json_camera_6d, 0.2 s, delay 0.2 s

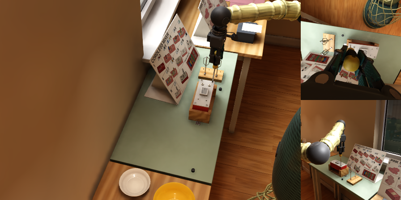R 314 -202 1676, 5 68 73, -43 68 -60, 31. Base. Camera 1393, -4 -67 -74
{"arm": {"position": [0.314, -0.202, 1.676], "rotation": [0.902, 0.280, -0.328, -0.428, 0.676, -0.600], "gripper": 0.031}, "base": [0.000, 0.000, 0.000]}

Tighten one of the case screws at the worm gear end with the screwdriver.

{"arm": {"position": [0.311, -0.198, 1.678], "rotation": [0.283, 0.690, -0.667, -0.958, 0.234, -0.164], "gripper": 0.022}, "base": [0.000, 0.000, 0.000]}
